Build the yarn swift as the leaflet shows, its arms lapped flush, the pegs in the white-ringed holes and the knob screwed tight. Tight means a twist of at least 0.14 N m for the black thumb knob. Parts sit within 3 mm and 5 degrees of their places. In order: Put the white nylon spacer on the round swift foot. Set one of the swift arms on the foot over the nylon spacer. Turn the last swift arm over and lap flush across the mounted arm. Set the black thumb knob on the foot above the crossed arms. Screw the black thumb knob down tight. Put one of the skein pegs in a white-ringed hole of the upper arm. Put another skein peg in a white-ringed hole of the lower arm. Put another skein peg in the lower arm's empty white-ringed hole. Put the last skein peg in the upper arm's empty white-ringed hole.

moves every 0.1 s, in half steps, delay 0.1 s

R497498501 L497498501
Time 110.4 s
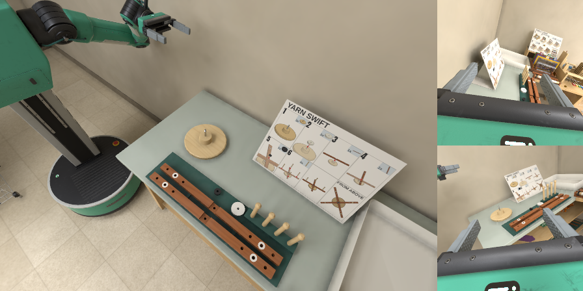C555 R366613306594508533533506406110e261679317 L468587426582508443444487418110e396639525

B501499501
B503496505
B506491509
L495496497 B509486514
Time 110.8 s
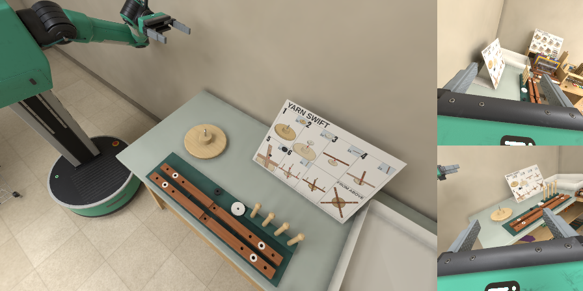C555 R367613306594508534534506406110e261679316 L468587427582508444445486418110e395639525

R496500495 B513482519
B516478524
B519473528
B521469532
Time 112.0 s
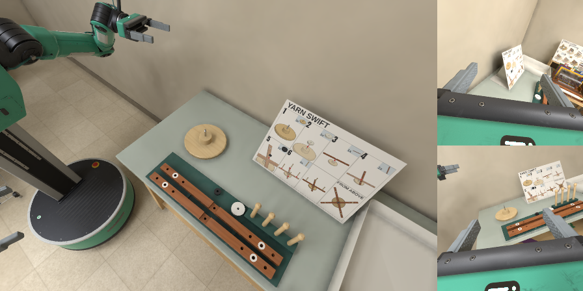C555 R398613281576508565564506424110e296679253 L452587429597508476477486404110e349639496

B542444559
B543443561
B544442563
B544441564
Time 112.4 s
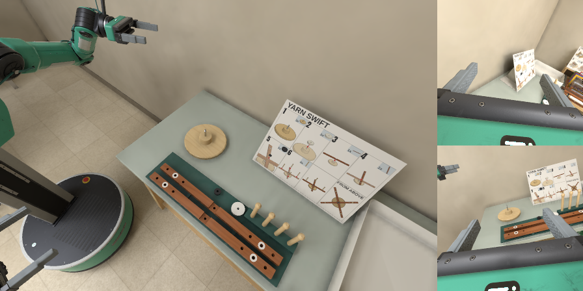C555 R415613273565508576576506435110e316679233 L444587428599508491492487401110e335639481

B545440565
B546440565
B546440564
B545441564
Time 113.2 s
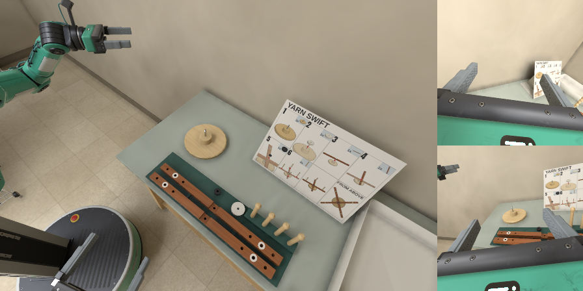C555 R459613266532508595594506468110e381679192 L428587421595508529530487406110e306639429

B539448556
B537450554
B535453551
B532456547
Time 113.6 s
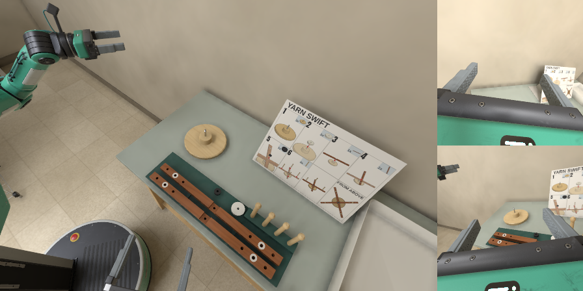C555 R480613269514508599599506486110e422679181 L422587415588508546547487413110e300639398

B530459544
B528462540
B525466536
B522470532
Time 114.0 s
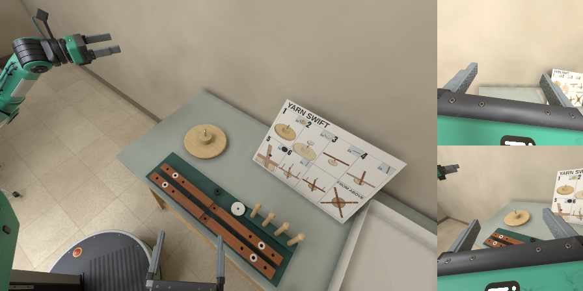C555 R493613273503508600600506497110e442679179 L418587412583508556556487418110e299639383

B519473529
B515477524
B512482519
B510487514
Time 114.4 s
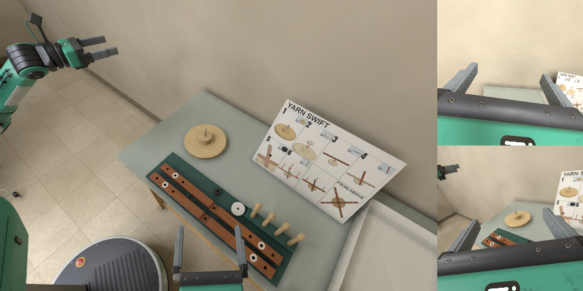C555 R501613276495508600600506505110e460679179 L416587409578508562563487423110e300639369

B507490510
B503495505
hold
hold
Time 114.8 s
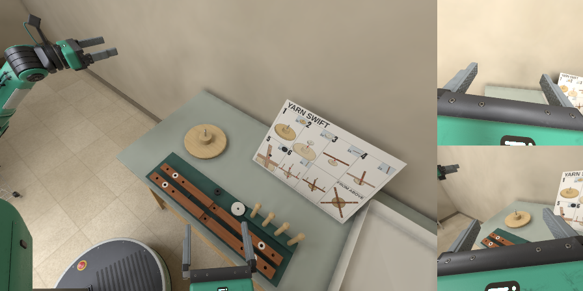C555 R504613278492508599600506507110e466679179 L415587408576508564565487425110e300639364

hold
hold
hold
hold
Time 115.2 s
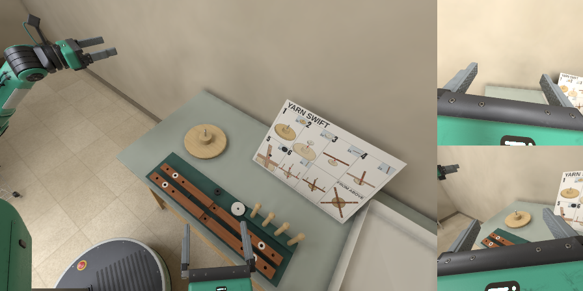C555 R504613278492508599600506507110e466679179 L415587408576508564565487425110e300639364

hold
R495516513498498499500
R492538532495494497460
R489558548487484491460
R484572557479474484460
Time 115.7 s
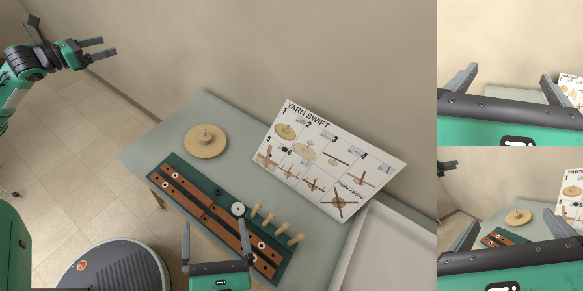C555 R503619283489511599599505511091e466679181 L415587408576508564565487425110e300639364

R481582562472468481464e546474528
R481584562466462478500e554468539
R480584560465460477500e559460547
R482584556465460477500e556456552
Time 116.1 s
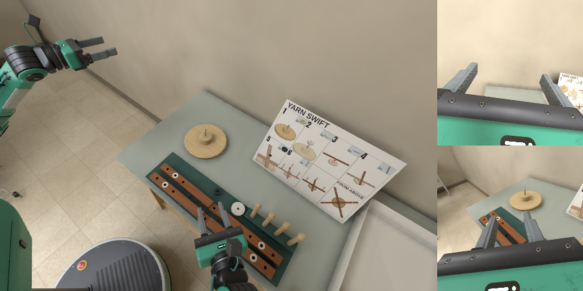C555 R500634295471531590595497532045e474675186 L415587408576508564565487425110e300639365

R483586554463460476500e553454559
R484586553464460474500e546452567
R488588550465460475500e539454572
R489590544466464478500e529458574
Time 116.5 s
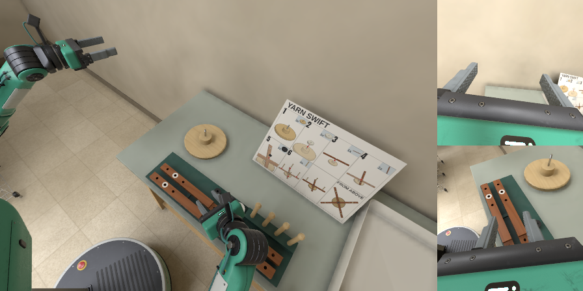C555 R496656309453562563577495563045e487663202 L415587408576508564565487425110e300639364

R493588535473472482500e515470562
R493582526482478486500e503482547
R495564513490488493500e496496525
R498544504e493504510
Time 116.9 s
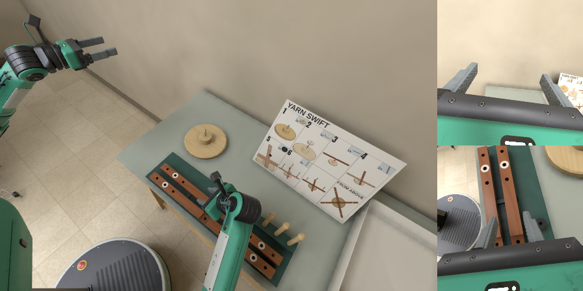C555 R495673316450576542563499578045e489659211 L415587408576508564565486425110e300639364

R499522497499500497500
R499506497
hold
hold
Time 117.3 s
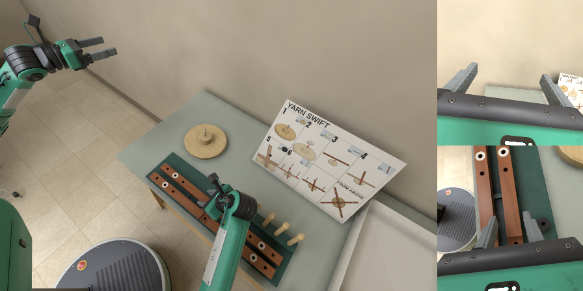C555 R494680317451578539562500579045e488659212 L415587408576508564565487425110e300639364

hold
hold
R500496496
hold
R499496497
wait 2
R507508495
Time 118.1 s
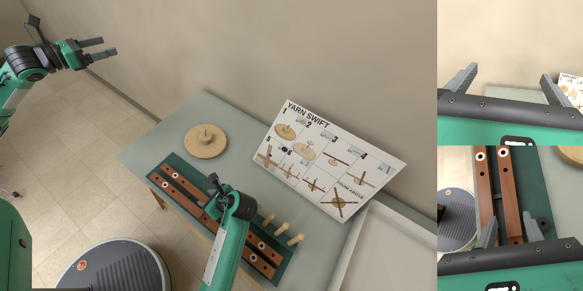C555 R494679317451578539562500579045e488659212 L415587408576508564565487425110e300639364

R515518492501502503500
R513526493
R506526497
R502524496
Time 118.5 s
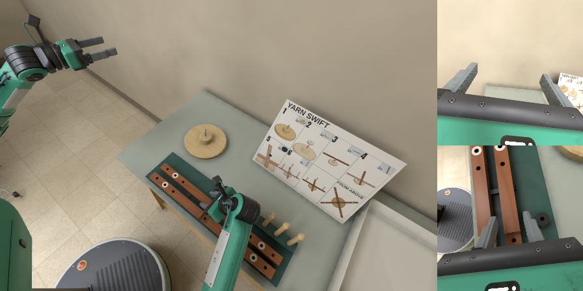C555 R497683316450577540563500578045e488660211 L415587408576508564565487425110e300639364

R501520498
R501512498
hold
hold
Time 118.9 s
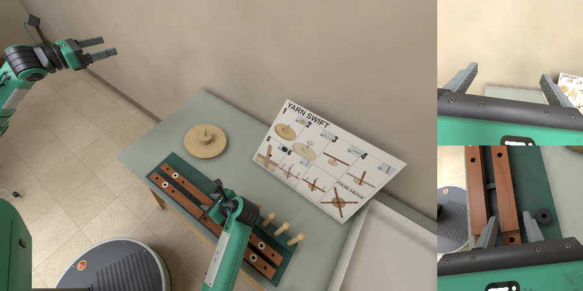C555 R497687316450577540563500578045e487661211 L415587408576508564565487425110e300639364

R497498496500500500460
R499498497500500500460
R499498497500500500465
hold
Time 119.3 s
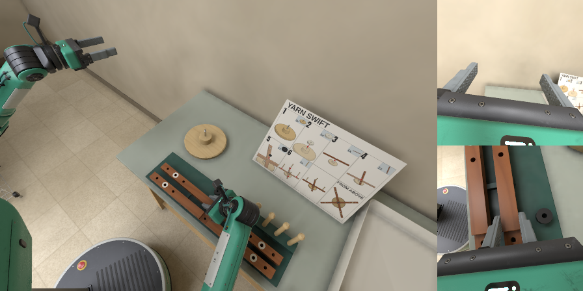C555 R497687316450577540563500578030e487661211 L415587408576508564565487425110e300639364

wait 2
R499476497
R499452497500502500500
R500426500503506504500e509490505
R500412500507514513500e505496503
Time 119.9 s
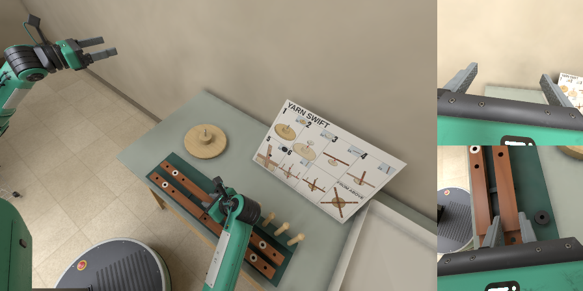C555 R497681316451577540564500577030e488659211 L415587408576508564565487425110e300639364

R499408502511522522500e497504496
R501412503516530531500
R500420504519534537500
R502428505521534538500
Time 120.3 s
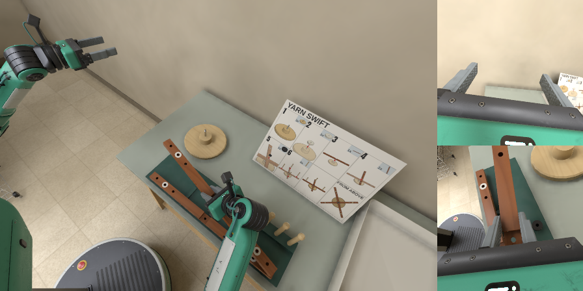C555 R497662317447563557577506564030e488661210 L415587408576508564564487425110e300639364

R503432504521532538500
R503434504522530541500
R504432505521528542500e457534505
R505432503523526543500e453532512
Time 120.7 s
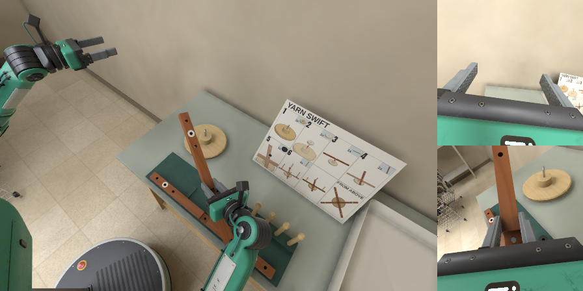C555 R498648318449536578586522546030e481667207 L415587408576508564565487425110e300639364

R506430501524522542500e454528515
R506428501525520542500
R509426500523520546500
R512426499523518548500
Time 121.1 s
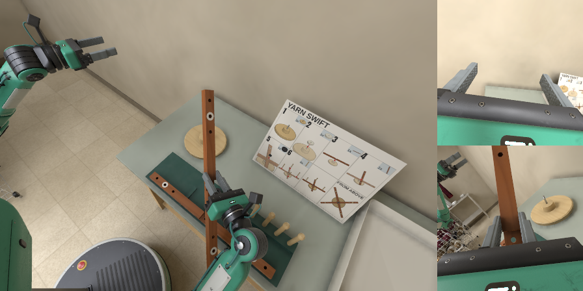C555 R500633320457506590583543537030e471674209 L415587408576508564565487425110e300639364

R513424498523514546500
R513422496523512548500
R513422496520510549500e458508541
R515420497519506550500
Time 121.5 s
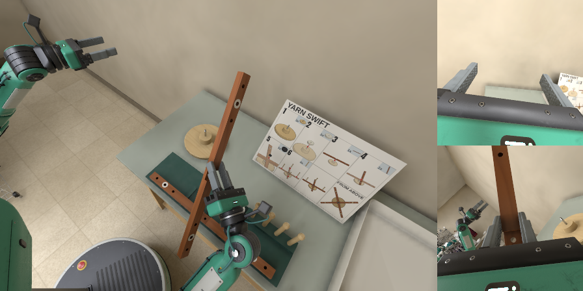C555 R503617319471477593567564537030e462678215 L415587408576508564565487425110e300639364

R516422495519504550500
R519422494516502551500
R521424495511500553500
R521422495508498554500e491488538
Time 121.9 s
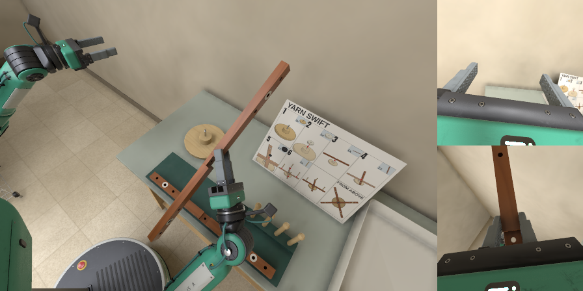C555 R507601319486458590540580544030e455678223 L415587408576508564565486425110e300639364

R522426496506496553500e509486527
R524428497502494553500e537482503
R527432496497492553500e549476501
R530432495493490553500e542468519
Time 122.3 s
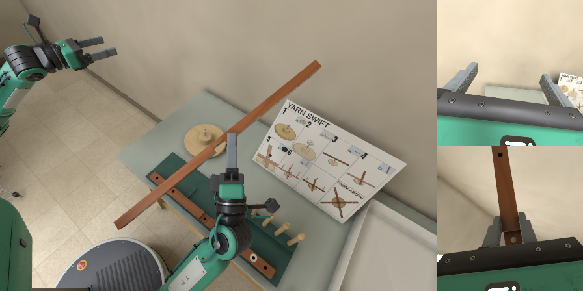C555 R513586319502453588504588547030e458675227 L415587408576508564565486425110e300639365

R535432498489490551500
R541434499487492543500
R548456498489494530500
R549480496493496519500
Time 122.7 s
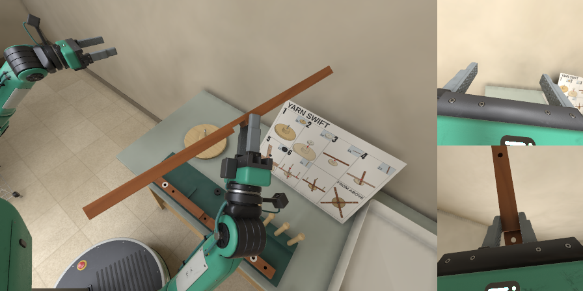C555 R521572319511463592471588539030e468666233 L415587408576508564565486425110e300639364

R540508496496498512500
R527524496
R513520496499500502500
R504506497499500502500
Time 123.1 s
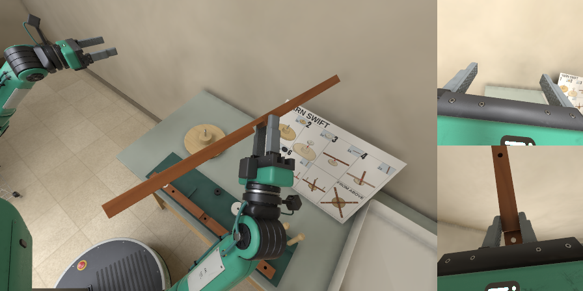C555 R529575319512466593464586536030e473663233 L415587408576508564565487425110e300639364

hold
hold
hold
hold
L499498497500500500460
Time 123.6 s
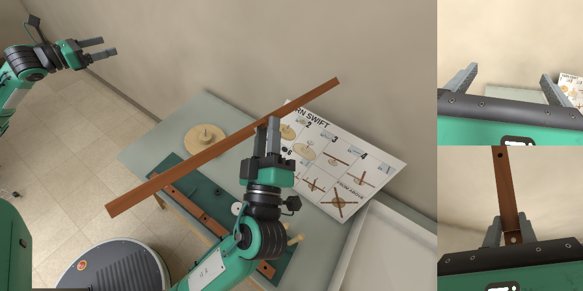C555 R529575319512467593463586535030e472663233 L415587408576508564565486425110e300639364

hold
hold
hold
hold
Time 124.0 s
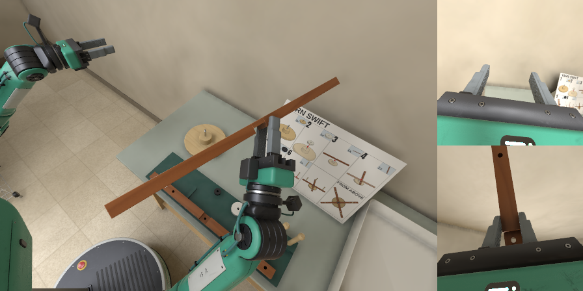C555 R529575319512467593463586535030e472663233 L415587408576508564565486425070e300639364

hold
hold
L498496495
L497494494
L497494494
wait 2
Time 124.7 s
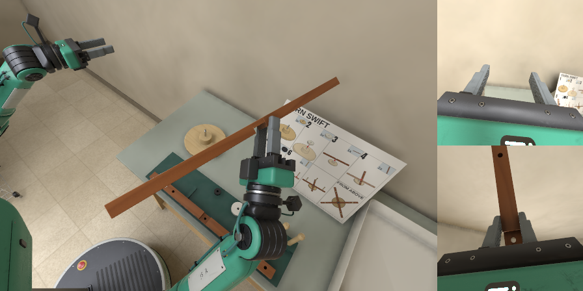C555 R529575319512467593463586535030e472663233 L415587408576508564565486425070e300639364

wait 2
L502496501500500496500
L503496506499498493500
L506498510498498487500
L509496514498496483500
L511496517497496480500e515516501
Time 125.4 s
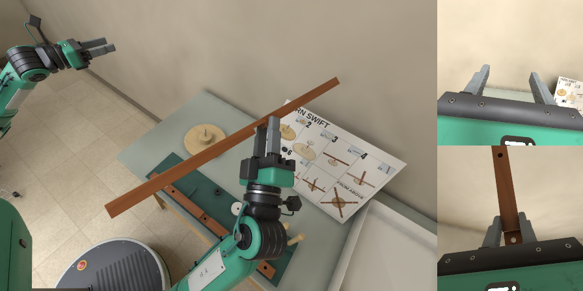C555 R529575319512467594463586535030e472663233 L416587410576504565564482426070e301641364

L515498519496498478500e516518499
L520500517496500473500e523526499
L526500516498500470500e530532500
L534500513499502468500e535532502
